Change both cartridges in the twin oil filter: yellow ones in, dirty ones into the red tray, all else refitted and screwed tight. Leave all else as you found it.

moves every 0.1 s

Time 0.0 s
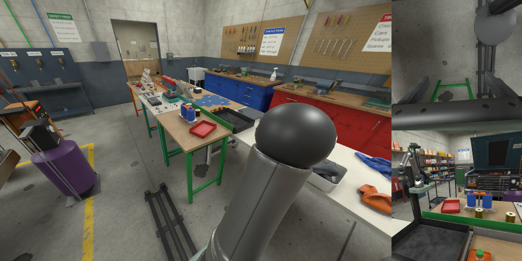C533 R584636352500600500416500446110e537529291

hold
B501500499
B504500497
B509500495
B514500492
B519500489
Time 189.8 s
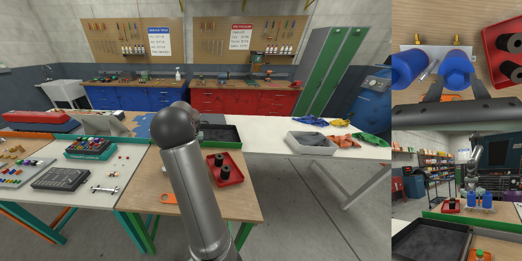C533 R496631394500600500600500502051e487539310

R499482499500500500523
R497481492e499494487
R493485483e495493481
R486497471500499500500e491492473
R483511461500495500500e488493468
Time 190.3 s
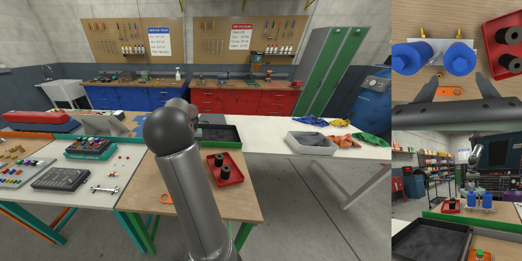C533 R494624389500600500600500502074e486535301

R481521457500479500500e492493468
R481526457500464500500e506490473
R483529459499458500500
R483531460499457500500
R483533461500456500500
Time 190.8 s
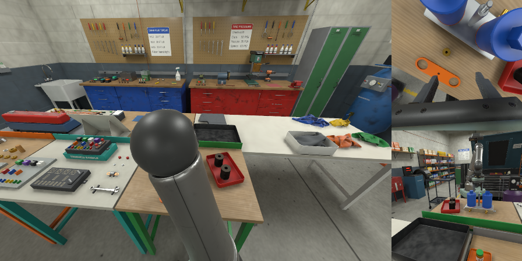C533 R482639363500600500579500561074e489530288

R484534462500456500500
R485536466500457500500
R486536470500460500500
R491529480500470500500
R496520489500481500500
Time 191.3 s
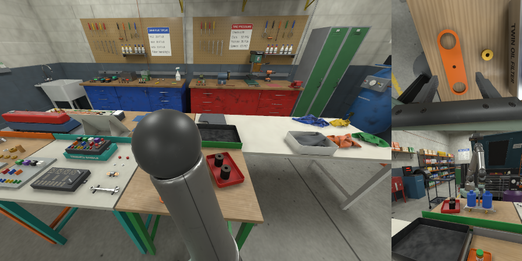C533 R475656347500600500521500598074e489531288

R499510496499491501500
hold
R500500500500500500500
hold
hold
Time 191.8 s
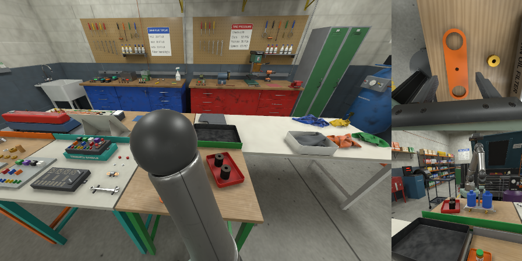C533 R475660345500600500508500600074e488531289

R500506501
R499514501
R499521500
R500525500
R500522500
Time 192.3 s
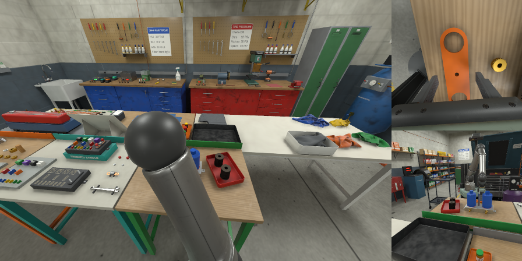C533 R474668345500600500508500600074e482535295

R500516500
R500508500
hold
hold
R499500500500499500460
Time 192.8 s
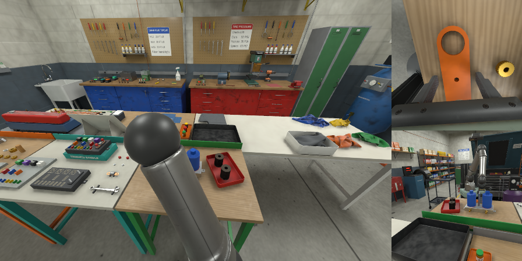C533 R474673346500600500508500600074e480537299

R500500500500499500460
R500500500500500500460
R500500500500501500490
R500500500500500500490
R500500500500500500490
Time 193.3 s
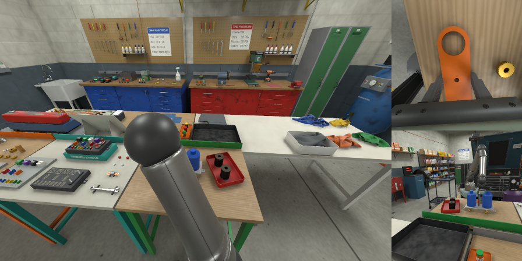C533 R474673345500600500508500600053e480537299

hold
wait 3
R500492500
R500483501
R500470504
R501461509
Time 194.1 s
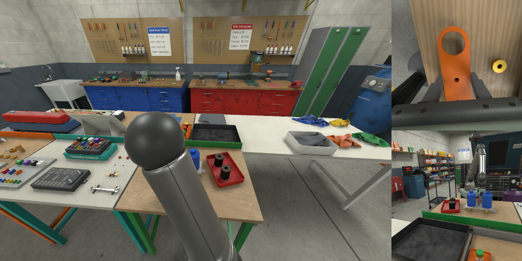C533 R474666346500600500508500600053e483534293

R502455516
R502455522
R502458526
R502460530
R503462533
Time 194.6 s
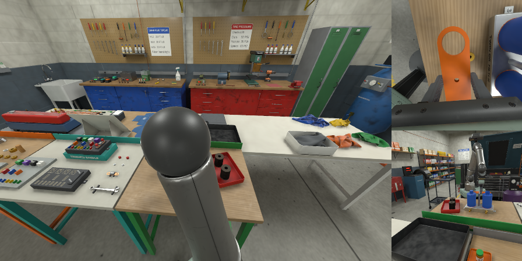C533 R475642359500600500508500600053e493529288

R503465535
R503468538
R503470541
R504474542
R504479543
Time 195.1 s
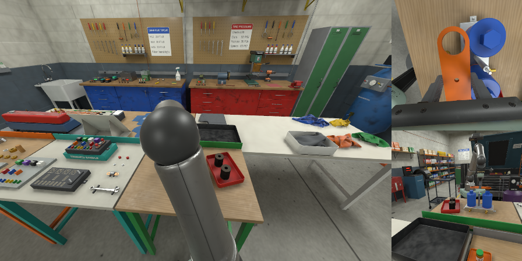C533 R477624380500600500508500600053e488533296

R504489541
R503499535
R501507522
R501511510
R500508503
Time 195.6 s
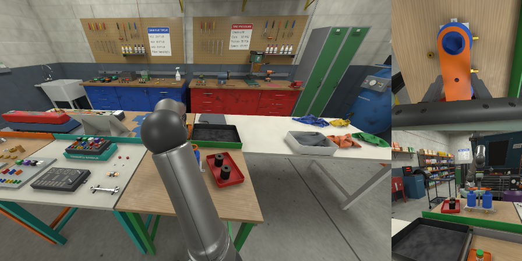C533 R479624395500600500508500600053e483540309

hold
hold
hold
R501503500
R501507500
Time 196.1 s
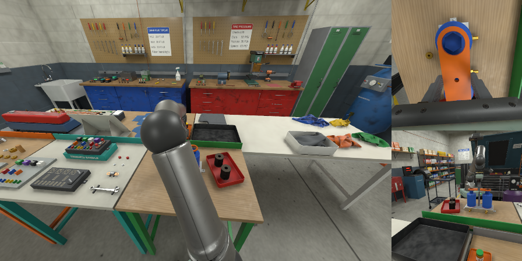C533 R479625395500600500508500600053e482540309

R500508500
R500508500
R500510500
R500512500
R500513500
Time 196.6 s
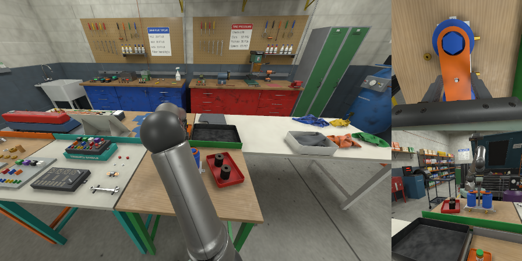C533 R479632395500600500508500600053e481541310

R500511500
R500506500
hold
hold
R500501500500500500521
hold
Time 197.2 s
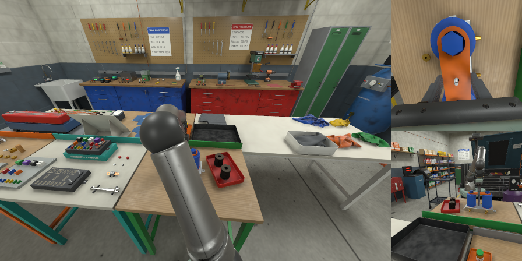C533 R479634395500600500508500600053e481542311

hold
hold
R500498500
R500494500
R500487500
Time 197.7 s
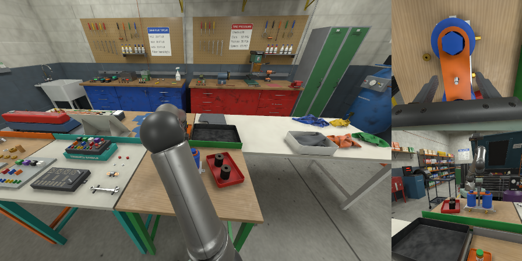C533 R479632395500600500508500600074e481542311

R500481500
R499479494500492500472
R496480483500478500500
R493486470500464500500
R491499459500455500500
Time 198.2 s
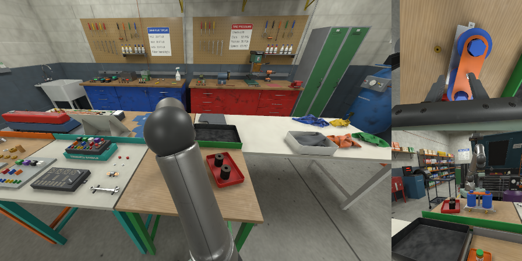C533 R477623388500600500477500597046e487536303

R490515457500450500500
R492530463500449500500
R493541472499448500500
R495547480499448500500
R497549487500449500500
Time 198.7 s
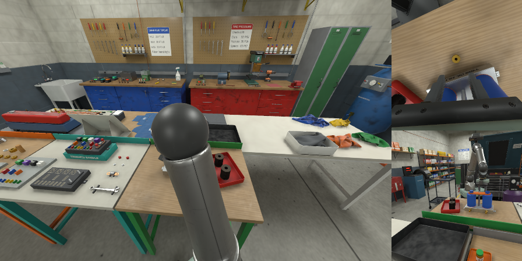C533 R473643369500600500404500526046e493532297

R499549492500451500500
R499541496500459500500
R500529498500471500500
R500516499500483500500
R500506500
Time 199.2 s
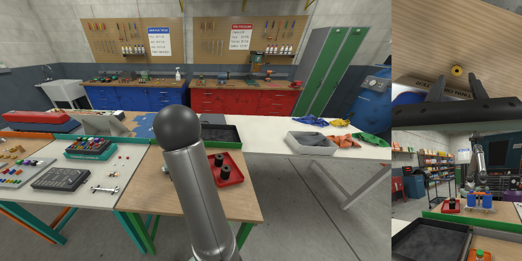C533 R473660367500600500405500470046e490536307

hold
hold
R500506501
R500513501
R500520500
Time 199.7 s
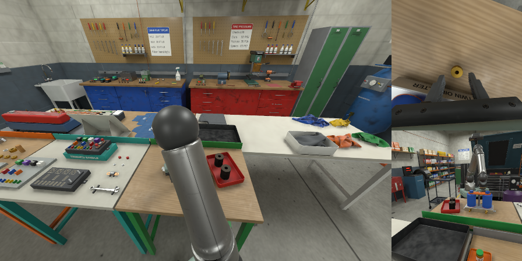C533 R473664368500600500405500470046e489537309

R500523499
R500521500
R500516500
R500508500
R500502500
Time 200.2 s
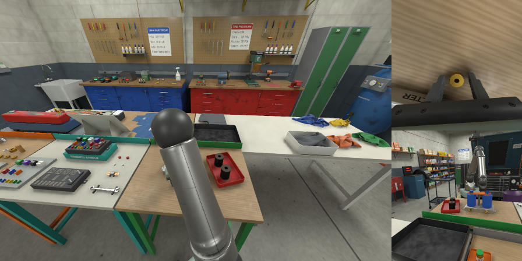C533 R472672368500600500404500470046e486542314

R500500500
R500500500500499500460
R500500500500499500460
R500500500500500500460
hold
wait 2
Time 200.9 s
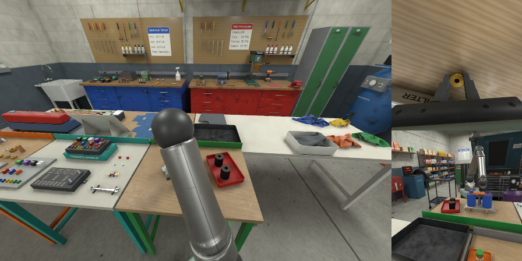C533 R472672368500600500405500470025e486542314

R500492500
R500482500
R500468500
R500457501500498500500
R501454502500488500500
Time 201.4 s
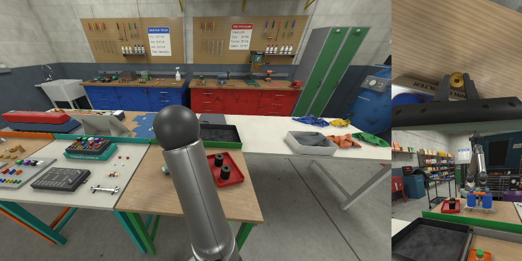C533 R473659368500600500405500469025e490536307

R501457504500476500500
R501462504500462500500
R501465505500451500500
R501468506500447500500
R501469507500446500500
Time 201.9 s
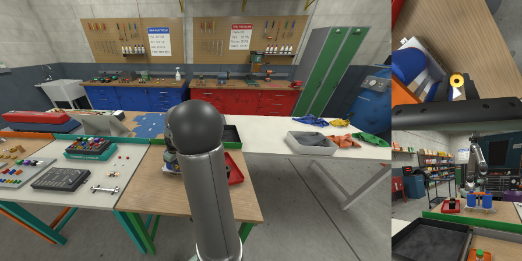C533 R473640370500600500443500418025e500531299

R502469508500445500500
R502469510500445500500
R503471512500446500500
R503473516500446500500
R505477521500446500500
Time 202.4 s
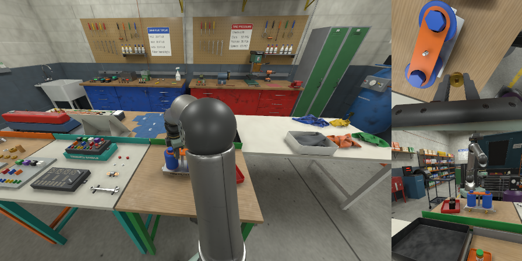C533 R474622377500600500551500414025e505530298

R506483525500445500500
R506493527500446500500e498507518
R506501528501448500500
R504505520501462500500
R503505511500478500500
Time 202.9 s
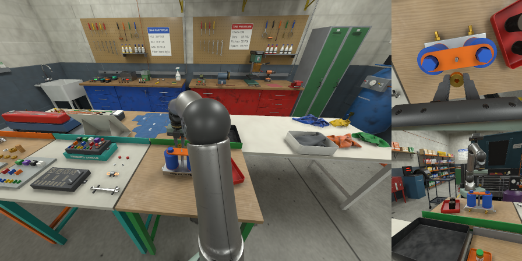C533 R478618390500600500599500489025e505533307

R502505506500484500500
R501506507500486500500
R502505507500486500500
R501506506500486500500
R501507506500486500500e519505512
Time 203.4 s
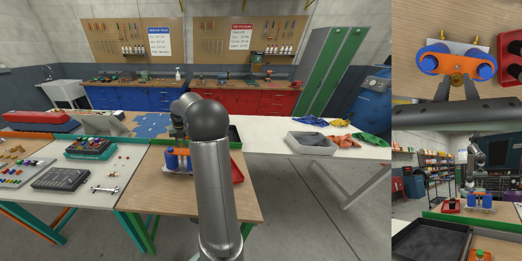C533 R479621394500600500598500518025e505535312

R501507505500485500500e535507518
R503507505500485501500e540509519
R500504502500489501500e529508514
hold
hold
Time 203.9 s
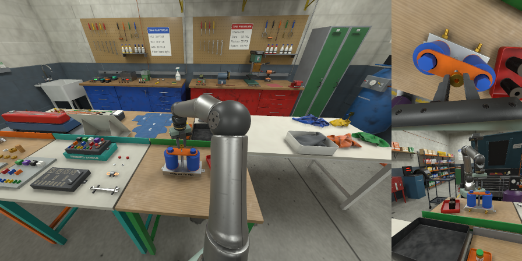C533 R479624395500600500593500538025e520539319

R499500500
hold
R500503500
R499506500
R499508500500499500500
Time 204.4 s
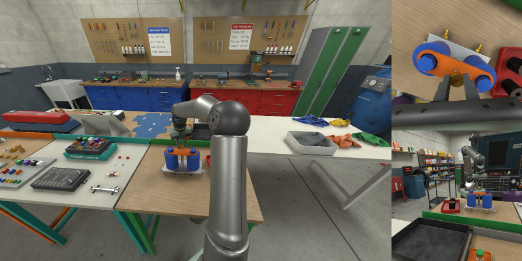C533 R479625395500600500593500538025e520539320

R500507500
R500507500
R500507500
R500507500
R500506500
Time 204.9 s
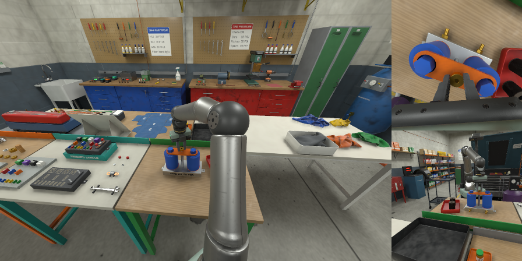C533 R479629395500600500592500539025e520540321

hold
hold
R500503501500518500500
R500503501500536500500
R500503501500548500500
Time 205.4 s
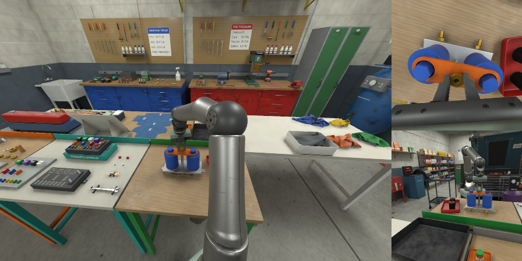C533 R479630395500600500598500521025e518539321

R500503501500556500500
R500503501500559500500
R500503501500560500500
R500503501500560500500
R500503501500560500500
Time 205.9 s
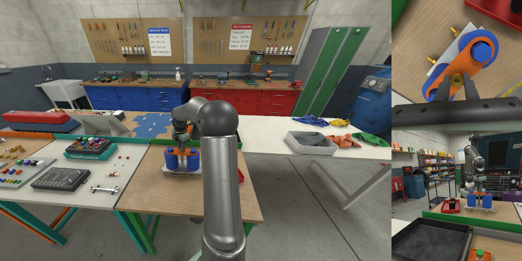C533 R479630395500600500558500418025e512538318

R500503501500560500500
R500502501500559500500
R500502501500559500500
R500502501500560500500
R500502501500560500500
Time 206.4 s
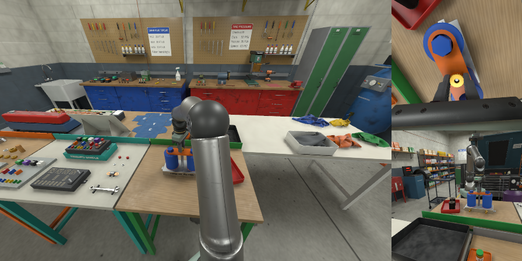C533 R479630395500600500452500412025e506537316

R500502501500560500500
R500502501500560500500
R500502501500560500500
R500502501500560500500
R500502501500560500500
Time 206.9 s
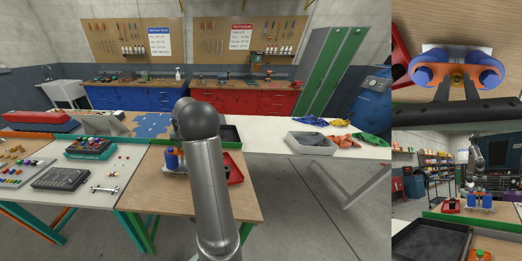C533 R479630395500600500400500505025e500537314

R501502501500560500500
R501502501500560500500
R501502501500560500500
R501502501500560500500
R501502501500560500500
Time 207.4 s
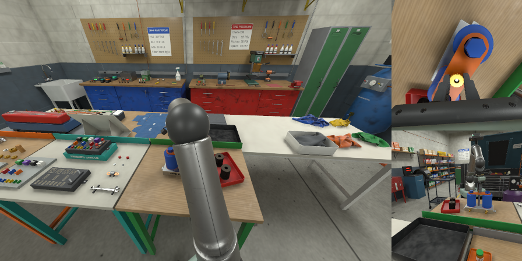C533 R479630395500600500462500592025e494538313

R501502501500560500500
R501502501500559500500
R501502501500559500500
R501502501500560500500
R501502500500559500500
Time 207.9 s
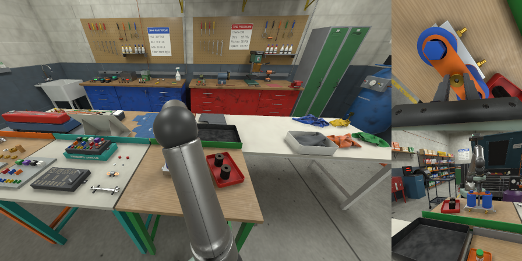C533 R479630395500600500557500582025e488539311

R501502500500553500500
R501502500500543500500
R501502500500525500500
R501502500500509500500
hold
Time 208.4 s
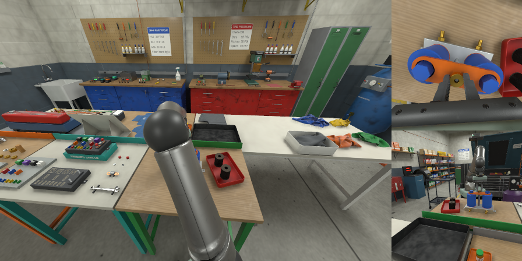C533 R479630395500600500597500522025e484540310

hold
R501502500500500500517
hold
hold
hold
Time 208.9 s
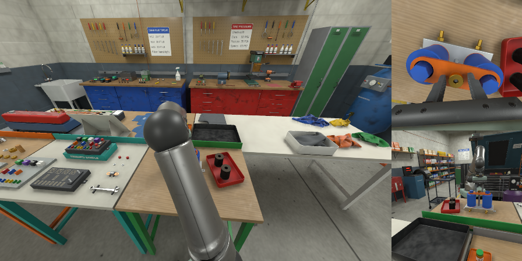C533 R479631395500600500598500522042e483540311

R499499500500493500500
R500499500500481500500
R500500500500467500500
R501500500500453500500
R500500500500444500500
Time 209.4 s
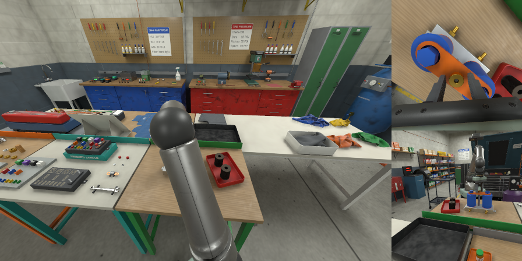C533 R479630395500600500569500573042e487539311

R500500500500441500500
R500500500500441500500
R500500500500441500500
R500500500500441500500
R500500500500441500500
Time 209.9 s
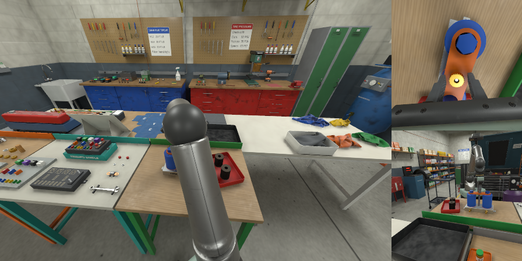C533 R479630395500600500464500593042e493538312

R500500500500441500500
R500500500500441500500
R500500500500441500500
R500500500500441500500
R500500500499441500500
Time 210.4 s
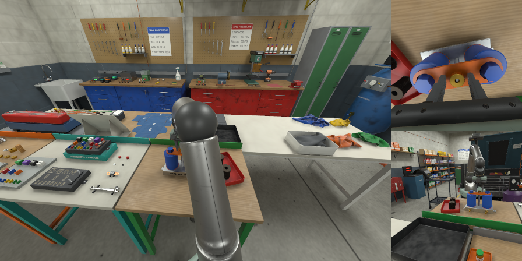C533 R479630395500600500402500519042e499537314

R500500500499442500500
R500500501500442500500
R500500500500441500500
R500500500500441500500
R500500500500442500500
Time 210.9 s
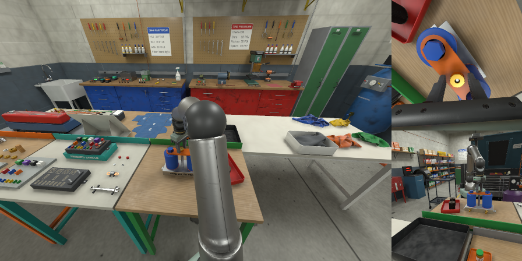C533 R479630395500600500449500414042e505537316

R500500500500441500500e514500504
R500500500500441500500
R501500500500441500500
R500500500500441500500
R500500500500441500500
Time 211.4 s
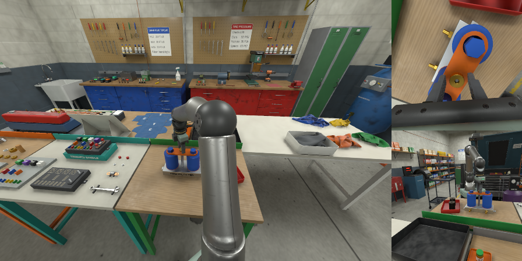C533 R479630395500600500556500417042e511538318

R500500500500441500500
R500500500500442500500
R500500500500442500500
R500500500500448500500
R500500500500460500500
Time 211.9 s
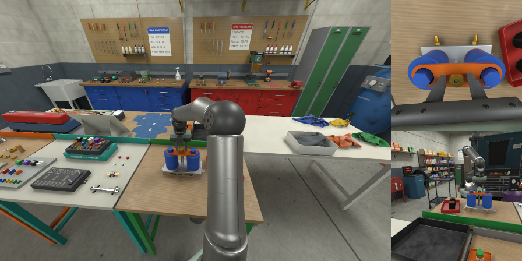C533 R479630395500600500600500499042e517539320

R500500500500475500460
R500500500500489501460
R500500500500497500460
R500500500500500500500
hold
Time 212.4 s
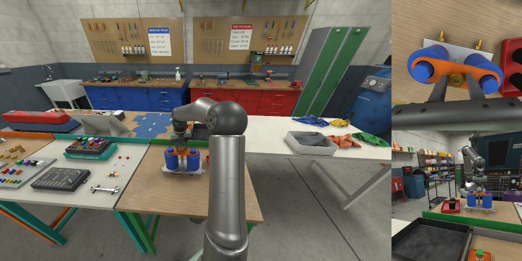C533 R479630395500600500598500522025e519539321

R500500500500500500463
hold
hold
R501500500500507500500
R501500500500519500500
R501500500500534500500
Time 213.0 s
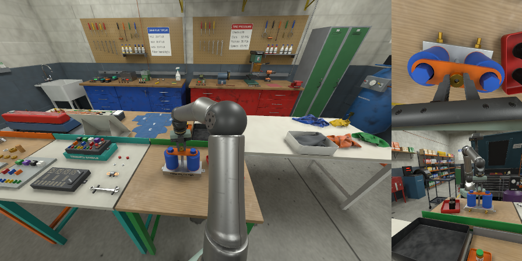C533 R479630395500600500600500509025e518539320

R501500500500548500500
R501500500500557500500
R501500500500559500500
R500500500500559500500
R500500500500559500500
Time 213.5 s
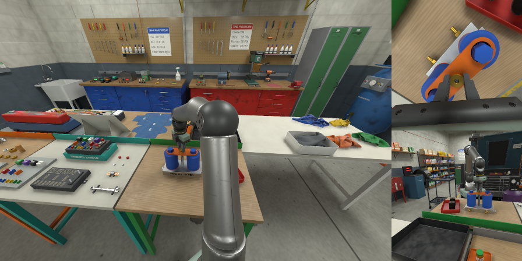C533 R479630395500600500568500427025e512538318

R500500500500559500500
R500500500500559500500
R500500501500559500500
R500500501500559500500
R500500501500559500500
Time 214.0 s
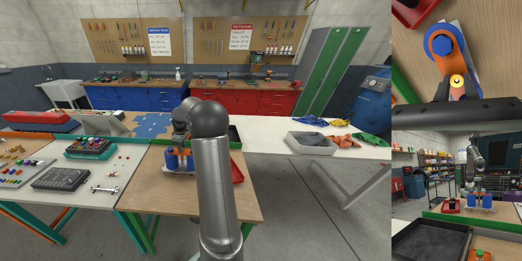C533 R479630395500600500463500407025e506537316

R500500501500559500500
R500500501500559500500
R500500501500559500500
R500500501500559500500
R501500501500559500500
